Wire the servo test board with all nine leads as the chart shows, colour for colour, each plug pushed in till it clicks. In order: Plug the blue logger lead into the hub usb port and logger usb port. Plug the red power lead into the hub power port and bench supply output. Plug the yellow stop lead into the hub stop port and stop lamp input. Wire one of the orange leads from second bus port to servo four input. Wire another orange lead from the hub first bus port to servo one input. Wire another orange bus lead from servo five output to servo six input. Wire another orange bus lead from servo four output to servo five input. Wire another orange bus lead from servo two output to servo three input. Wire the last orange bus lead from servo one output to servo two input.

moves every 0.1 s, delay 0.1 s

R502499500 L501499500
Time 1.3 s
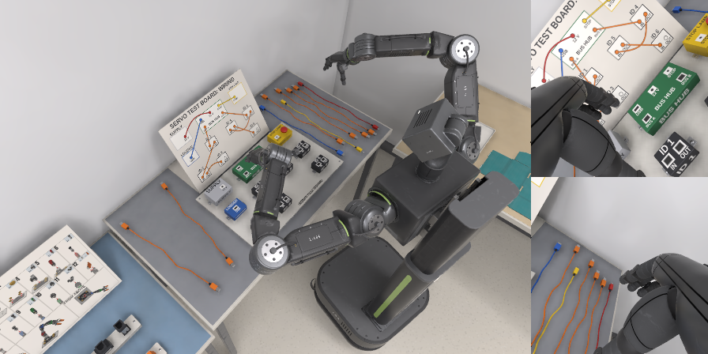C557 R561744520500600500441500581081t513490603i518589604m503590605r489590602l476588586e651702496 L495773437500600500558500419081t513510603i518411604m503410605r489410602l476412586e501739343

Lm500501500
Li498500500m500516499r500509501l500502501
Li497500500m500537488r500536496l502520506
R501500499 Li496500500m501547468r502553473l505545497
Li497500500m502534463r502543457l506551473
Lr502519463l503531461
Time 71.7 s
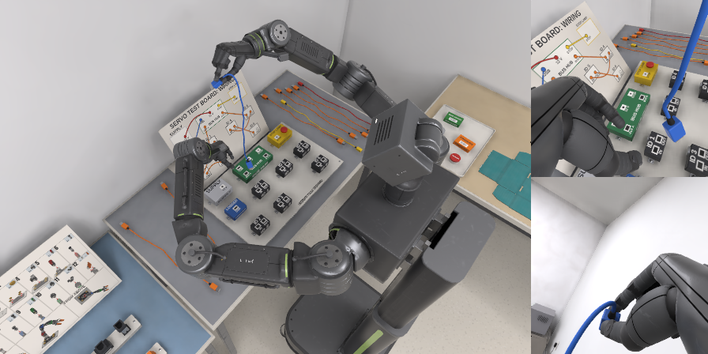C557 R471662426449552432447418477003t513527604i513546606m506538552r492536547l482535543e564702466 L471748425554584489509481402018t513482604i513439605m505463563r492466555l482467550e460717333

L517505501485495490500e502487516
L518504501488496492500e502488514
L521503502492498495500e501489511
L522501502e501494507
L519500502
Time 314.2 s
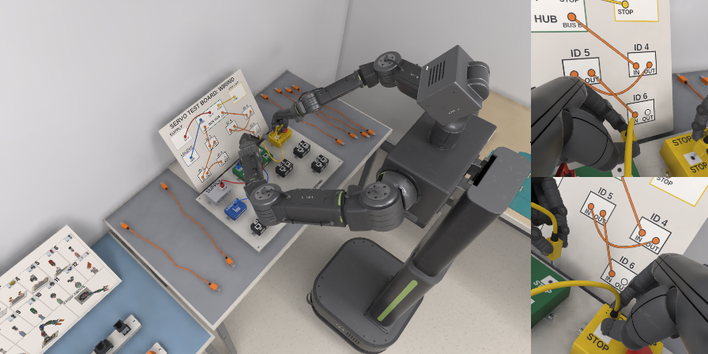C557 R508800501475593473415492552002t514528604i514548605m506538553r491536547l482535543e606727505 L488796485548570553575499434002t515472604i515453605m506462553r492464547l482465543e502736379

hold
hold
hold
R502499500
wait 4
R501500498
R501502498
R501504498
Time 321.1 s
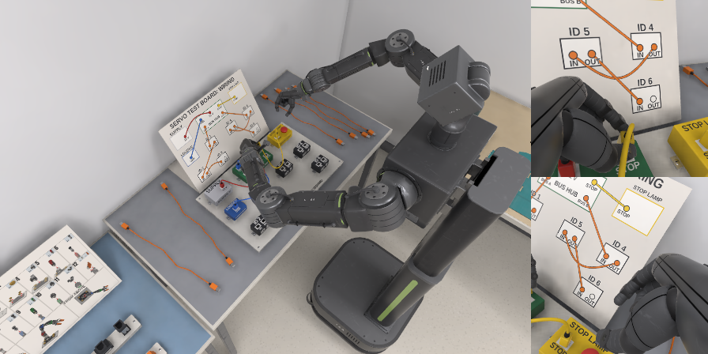C557 R513782510476593473415493551018t513518605i513561605m505536563r492534556l482533550e611709511 L488804485545571554575502434002t511472604i515453605m506462553r492464547l482465542e506743381

L502509498
L502509498
L502509498
L503509498
hold
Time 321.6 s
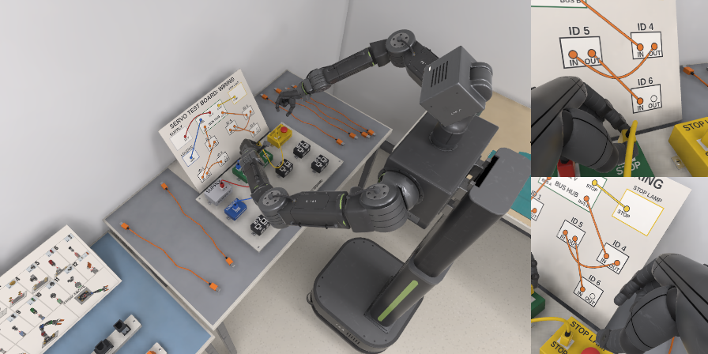C557 R514782510476593473415493551018t513518605i513561605m505536563r492534556l482533550e611709511 L488805485545571554575503434002t513472604i516453605m506462553r492464547l483465542e507745381

hold
hold
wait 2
L503507497
L503506497
L503505497
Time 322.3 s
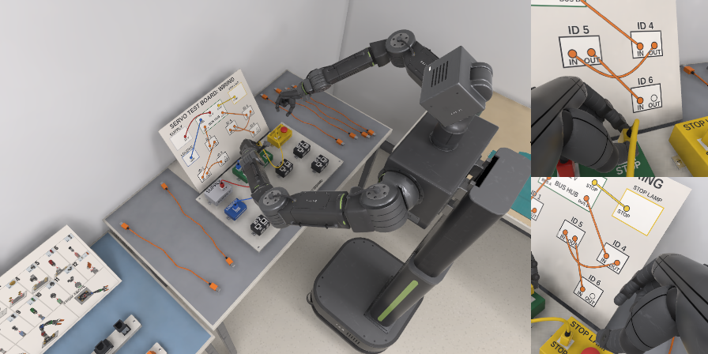C557 R514782510476593473415493551018t513518605i513561605m505536563r492534556l482533550e611709511 L488805485544571554575503434002t514472604i516453605m506462553r492464547l483465542e507745382

L503504497
L503502498
L502499498
L502495498
L502491498
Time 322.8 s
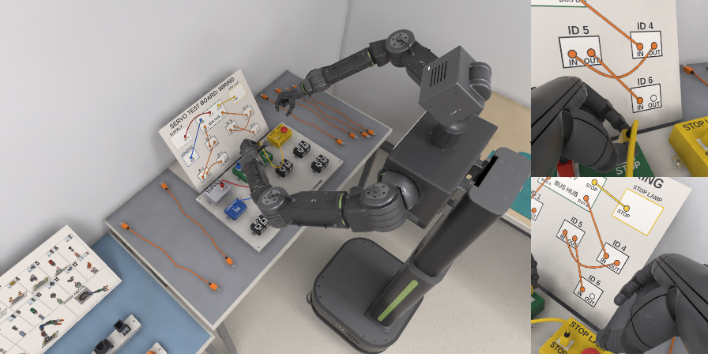C557 R514782510476593473415493552018t513518605i513561605m505536563r492534556l482533550e611709511 L488805485545571554575503434002t513472604i516453605m506462553r492464547l483465542e507745381

L502488499
L502487499
L502489498e495491500
L503493498
hold
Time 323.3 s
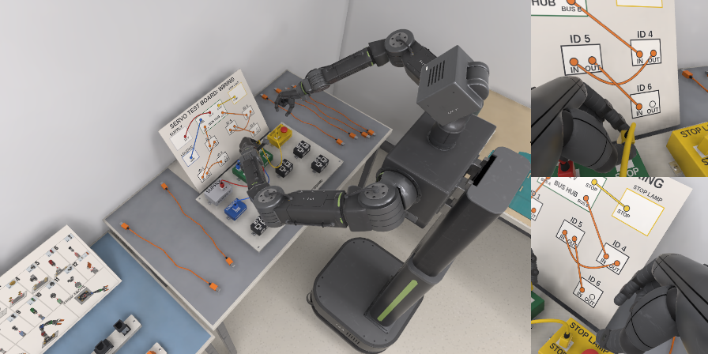C557 R513782510476593473415493551018t513518605i513561605m505536563r492534556l482533550e611709511 L488802485545571554575502434002t511472604i516452605m506462553r492464547l482465543e504741380

hold
hold
L502498499
hold
L502499499499500499500
L502500499498500497500
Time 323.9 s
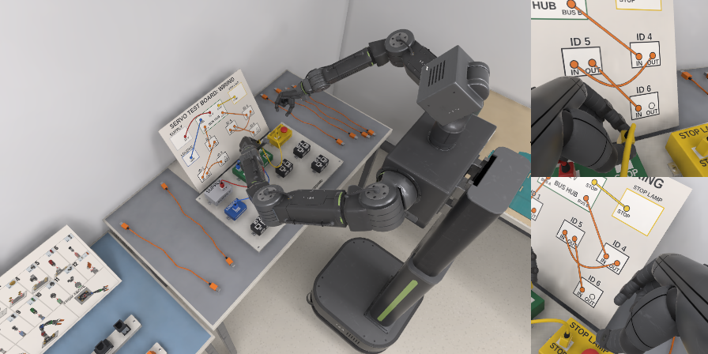C557 R513782510476593473415493551018t513518605i513561605m505536563r492534556l482533550e611709511 L488801485545571554575502434002t511472604i516453605m506462553r492464547l482465543e504740380

L502502499497501493500
L502504499496501489500
L502506499495501488500
L502506499496501489500
L502506499497501492500
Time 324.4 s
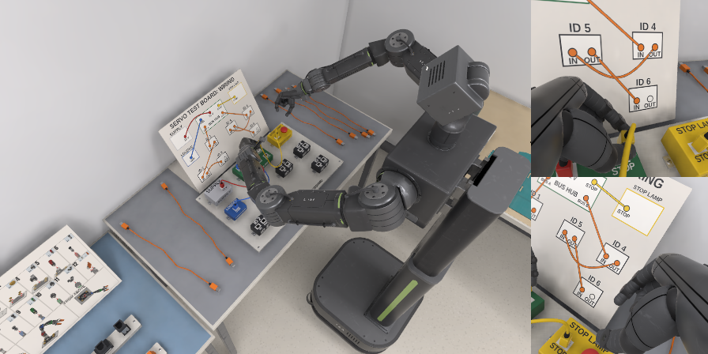C557 R513782510476593473415493552018t513518605i513561605m505536563r492534556l482533550e611709511 L488802485554568550574490434002t511472604i516453605m506462553r492464547l482465543e506743382

L502507499
L502507499
L501507499
L501507498
L501508498
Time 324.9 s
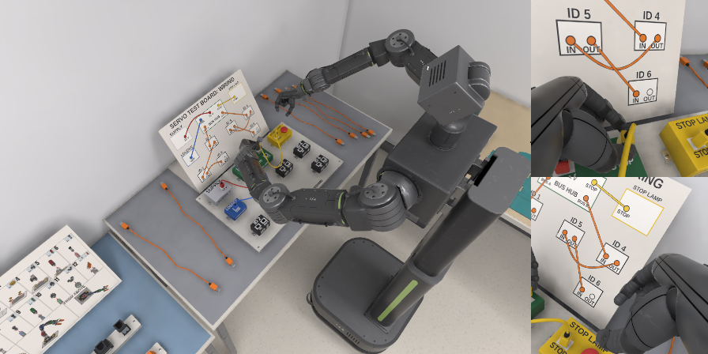C557 R514782510476593473415493552018t513518605i513561605m505536563r492534556l482533550e611709511 L489805485558566548573485433002t511472604i516453605m506462553r492464547l483465542e508745384

L502508498
L502508498
L502507498501499498500
hold
hold
